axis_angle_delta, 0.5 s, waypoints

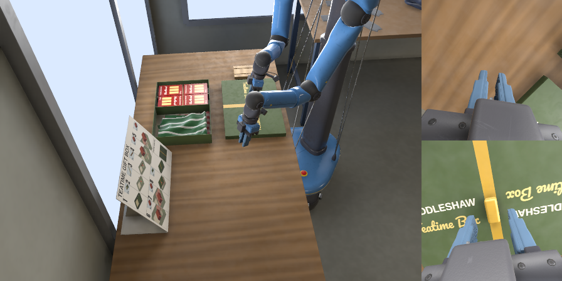R 362 -54 94, 15 -9 -98, -49 -87 0, 50. L 604 216 142, 21 0 -98, 0 -100 0, 16. Base. Camera 1256 1113 1397, -32 -58 -75, -85 52 -4

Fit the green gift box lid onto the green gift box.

right position: 0.1 -0.1 -5.1; rotation: 0.56 0.40 0.73 0.4
left position: 0.0 0.0 0.0
base: 0.0 0.0 0.0
